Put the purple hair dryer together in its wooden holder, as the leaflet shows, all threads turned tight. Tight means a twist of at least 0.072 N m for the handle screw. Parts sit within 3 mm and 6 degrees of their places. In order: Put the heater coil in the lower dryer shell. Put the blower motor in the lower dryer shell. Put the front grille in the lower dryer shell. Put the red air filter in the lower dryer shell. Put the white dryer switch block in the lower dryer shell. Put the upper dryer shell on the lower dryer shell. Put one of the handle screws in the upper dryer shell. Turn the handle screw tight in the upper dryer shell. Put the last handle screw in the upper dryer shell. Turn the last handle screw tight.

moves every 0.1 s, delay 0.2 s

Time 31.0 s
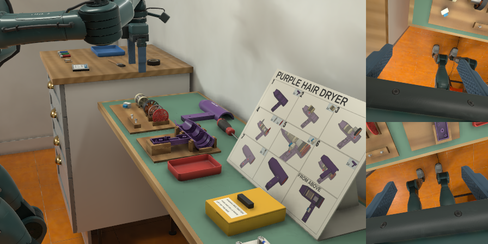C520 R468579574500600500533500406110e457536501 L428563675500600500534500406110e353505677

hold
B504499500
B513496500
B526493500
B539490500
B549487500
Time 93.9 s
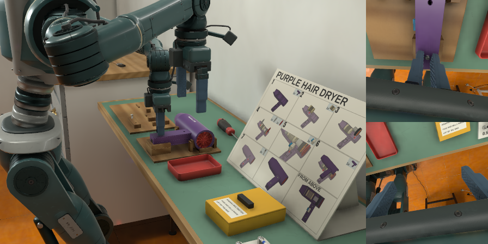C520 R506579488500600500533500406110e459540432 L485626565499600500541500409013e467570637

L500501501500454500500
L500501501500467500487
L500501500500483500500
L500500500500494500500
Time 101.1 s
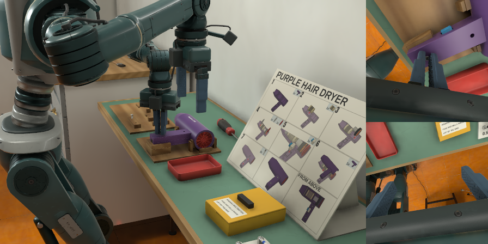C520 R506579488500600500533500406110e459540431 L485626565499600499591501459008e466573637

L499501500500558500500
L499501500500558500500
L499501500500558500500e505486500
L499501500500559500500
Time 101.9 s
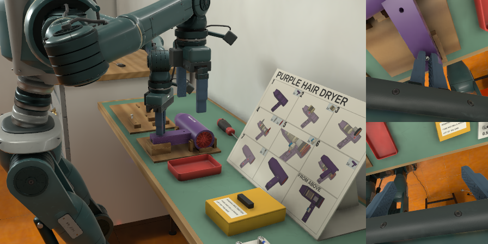C520 R506579488500600500533500406110e459540432 L485626564499600499452499412008e470563637

L499501501501558500500
L500501501501558500500
L500501501500558500500
L500501501500558500500
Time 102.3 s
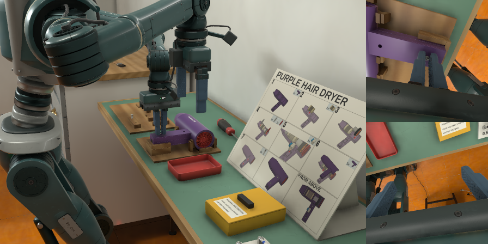C520 R506579488500600500533500406110e459540432 L485626564499600499405499470008e471559637

L500501501500558499500
L500501501500559499500e503489496
L500501501501559499500
L500501501500558499500
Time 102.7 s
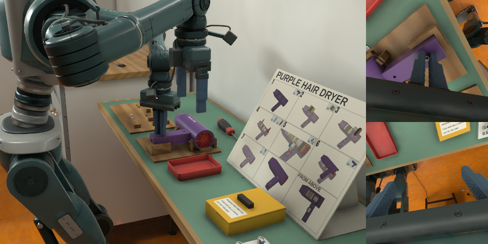C520 R506579488500600500533500406110e459540432 L485626564499600499415499553008e472555636

L500501500500558500500
L500501500500559500500
L500501500500558500500
L500501500500556499500
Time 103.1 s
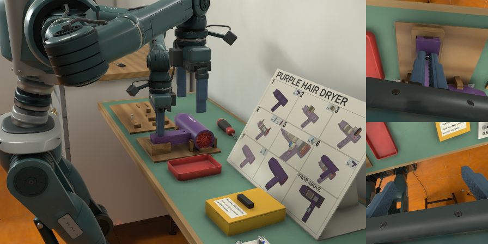C520 R506579488500600500533500406110e459540432 L485626565499600500499500600008e473551635

L500501500500546499500e501494499
L500501500500533500500
L500501500500518500500
hold
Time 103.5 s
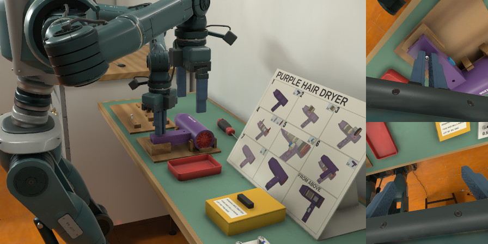C520 R506579488500600500533500406110e459540432 L485626565499600500562501578008e473549635

hold
L500501500500500500510
L500501500500500500505
L500501500500499500500
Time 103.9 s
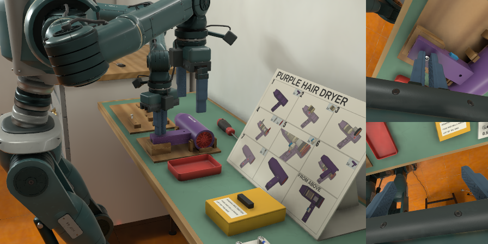C520 R506579488500600500533500406110e459540432 L485626565499600500574501567008e473549635

hold
L500500499500498500500
L500500500500488500500
L500499500500475500500
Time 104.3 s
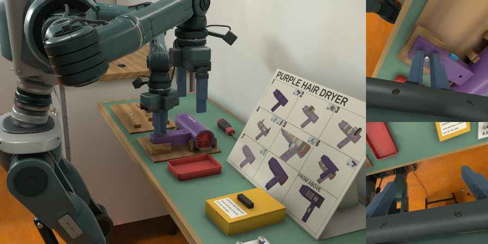C520 R506579488500600500533500406110e459540432 L485626565499600500574501568013e473549635

L500499500500460500500e500500500
L500499499500448500500
L500499499500442500500
L500500500500442501500
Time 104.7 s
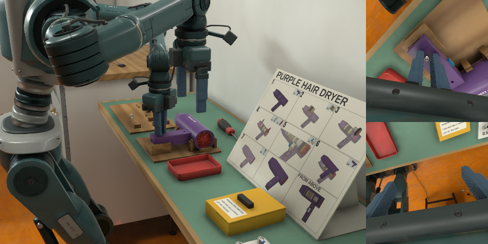C520 R506579488500600500533500406110e459540432 L485626565499600500536501593013e473550635

L500500501500442501500e499505501
L500500500500443500500
L500500500500442500500
L500500500500442500500
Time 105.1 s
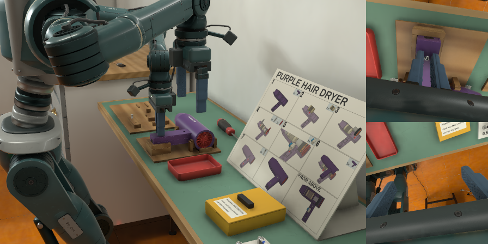C520 R506579488500600500533500406110e459540432 L485626565499600500461500592013e472552636

L500500500501441501500
L500500500500442501500e499506499
L500500500500442500500
L500500500500442500500
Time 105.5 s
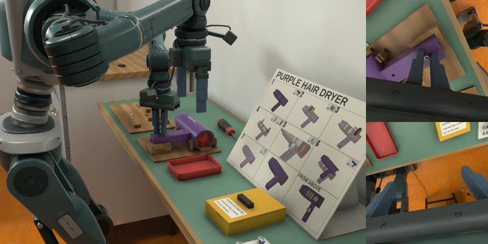C520 R506579488500600500533500406110e459540432 L485626565499600500402499519013e471556636

L500500500500442500500
L500500500500441500500e497509502
L500500500500442501500
L500500500500442501500
